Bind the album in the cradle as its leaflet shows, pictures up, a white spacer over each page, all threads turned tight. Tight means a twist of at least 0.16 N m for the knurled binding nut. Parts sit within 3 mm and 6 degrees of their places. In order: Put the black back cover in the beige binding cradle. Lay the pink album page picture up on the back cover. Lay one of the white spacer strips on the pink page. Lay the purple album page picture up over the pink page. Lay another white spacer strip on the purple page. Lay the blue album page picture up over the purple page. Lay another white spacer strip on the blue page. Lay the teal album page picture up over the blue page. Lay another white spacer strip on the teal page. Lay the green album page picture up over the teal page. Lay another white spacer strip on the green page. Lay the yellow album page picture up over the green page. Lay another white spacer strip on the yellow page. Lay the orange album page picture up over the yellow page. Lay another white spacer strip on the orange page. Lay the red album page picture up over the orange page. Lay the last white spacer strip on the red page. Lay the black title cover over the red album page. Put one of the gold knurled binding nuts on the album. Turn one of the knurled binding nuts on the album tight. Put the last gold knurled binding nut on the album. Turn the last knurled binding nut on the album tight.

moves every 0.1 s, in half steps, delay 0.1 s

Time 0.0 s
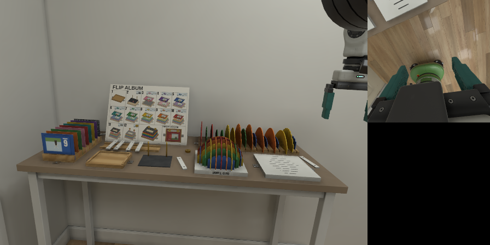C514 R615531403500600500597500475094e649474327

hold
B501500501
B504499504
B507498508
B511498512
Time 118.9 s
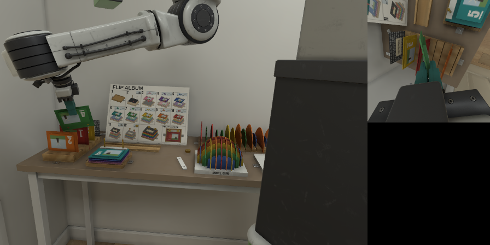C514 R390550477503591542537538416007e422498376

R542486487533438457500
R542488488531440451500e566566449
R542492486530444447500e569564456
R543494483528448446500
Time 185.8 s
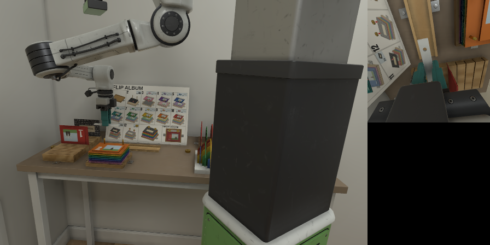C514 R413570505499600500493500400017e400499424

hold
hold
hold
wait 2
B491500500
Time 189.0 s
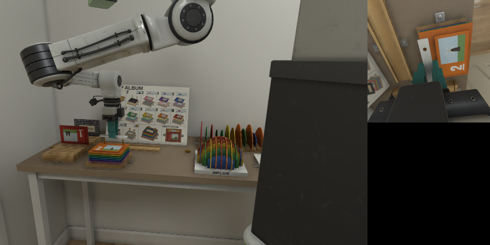C514 R429575478500600500493500400017e415502398

R500510500
R500512500
R500512500
R500510500
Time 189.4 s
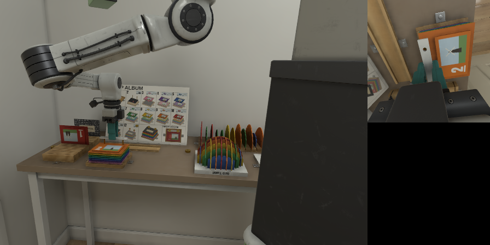C514 R429577478500600500494500400017e415503398

R500494498
hold
R500494500
hold
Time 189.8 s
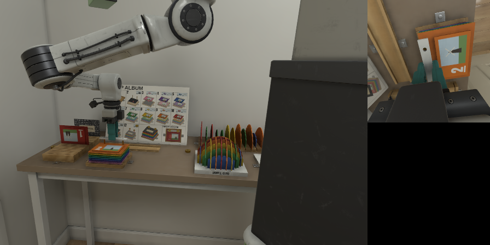C514 R429577477500600500493500400017e415503397

hold
hold
R500502498
R500506498
R500510500
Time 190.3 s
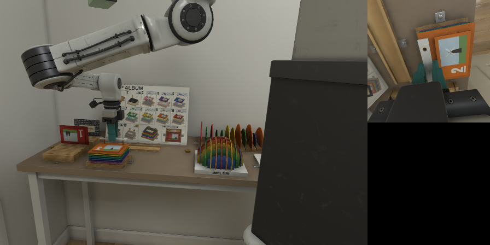C514 R429578477500600500493500400017e415503397

R502512500
R502512500
R500512500
R500512500
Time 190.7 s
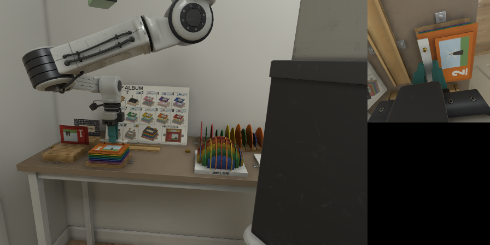C514 R429580477500600500494500400017e416504398

hold
R500502500
R500500500
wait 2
R500498500500500500510
R500498500500500500509
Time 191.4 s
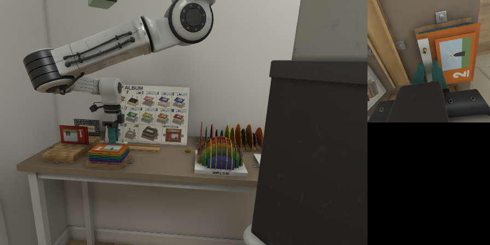C514 R429582477500600500493500400017e416505398

hold
hold
hold
R500494500
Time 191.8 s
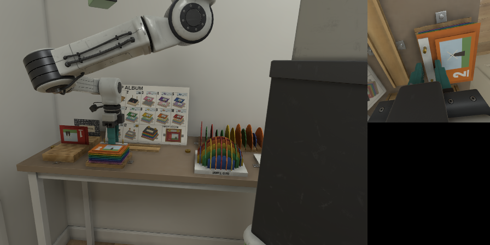C514 R429582477500600500493500400026e416505398

R500486500
R500478500
R500472498
R500470500
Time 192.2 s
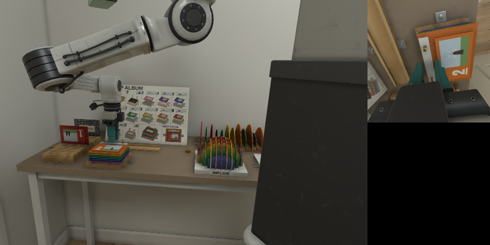C514 R429580477500600500493500400026e415504398

R500474500
R502484500
hold
hold
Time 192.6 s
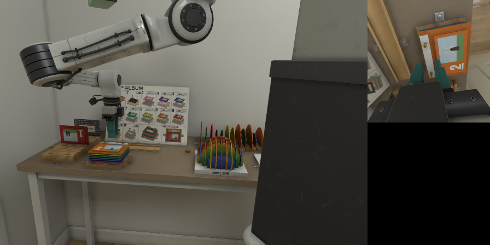C514 R429574477500600500493500400026e415501397

R500498500500500500490
R496486501
R488474503
R469464507
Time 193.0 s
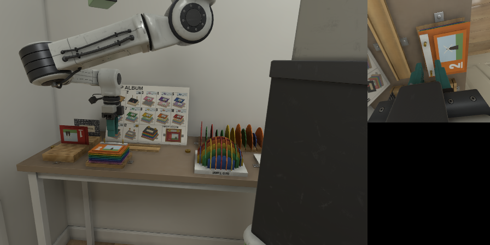C514 R428572477500600500493500400026e414501397

R445462513
R422464518
R405468524498500500500
R396472530
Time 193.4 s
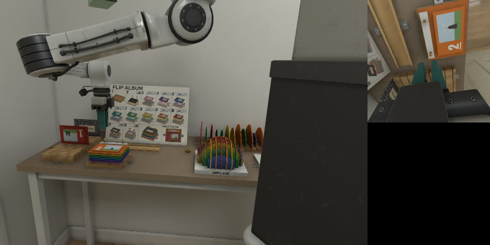C514 R416565480500600500493500400016e413496398

R397476532e490472543
R395476535500500500500
R398478536498500500500
R412488535
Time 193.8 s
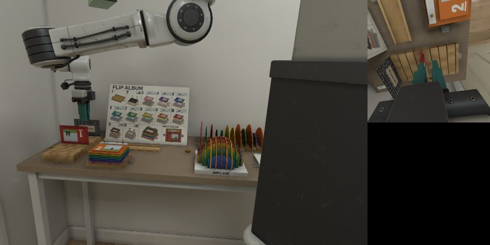C514 R394560487501600499493499400016e411491406

R427498531
R454512521
R476522510
R491518504
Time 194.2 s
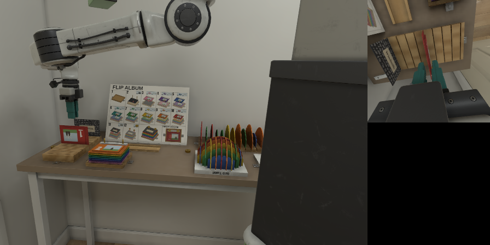C514 R381560493501600498493498400016e411490418

hold
hold
hold
hold
R501524498
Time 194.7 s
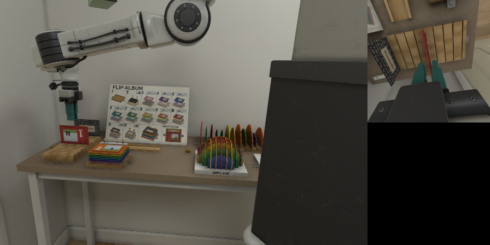C514 R380562493500600498493498400016e411491419

R501548498
R502556500e506520509
R500548500e506518509
R500536500
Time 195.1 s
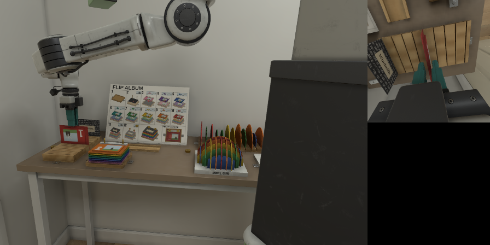C514 R380570493500600498493498400016e412494420

R500528500
R500512500
hold
hold
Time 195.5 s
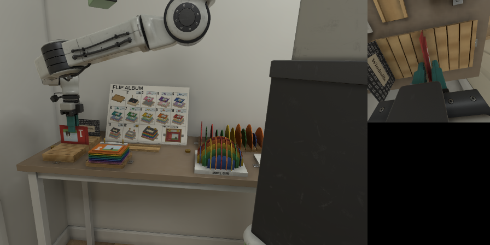C514 R380575493500600498493498400016e413497421

R500500500498500500484
hold
hold
hold
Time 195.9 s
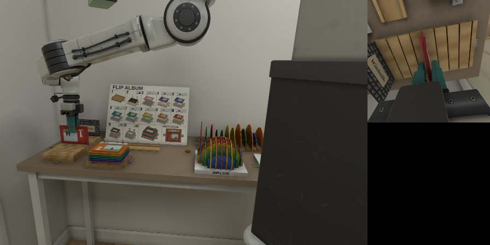C514 R380576493500600497493497400016e413497421

hold
hold
hold
hold
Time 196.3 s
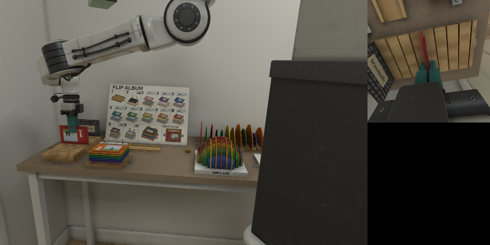C514 R380576493500600497493497400007e413497421

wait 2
R500490500
R500480500
R500460500
R502450501504498499500
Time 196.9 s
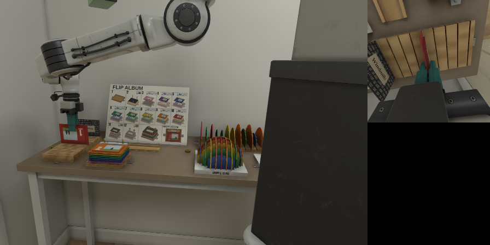C514 R380573492500600497493497400007e413496421

R504442501508484500500
R506440501516468498500
R513442495523452495500e493488436
R522444491529440491500
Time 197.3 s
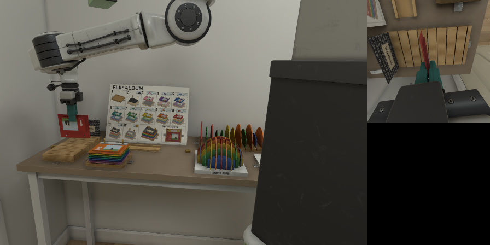C514 R381561493500600505509505400007e411493415

R531452485534432486500
R535462484535428482500
R538472479535428475500
R542478476534430471500e538556407
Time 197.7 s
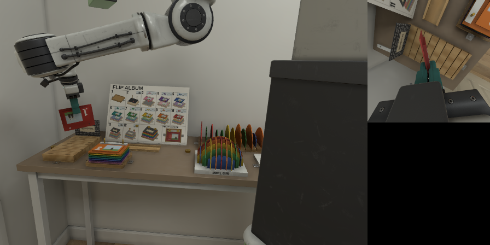C514 R387552490502596529556523420007e413496397

R545484473535432465500e547562411
R547490473534434461500e557570417
R547494471533436457500
R546496469532438453500
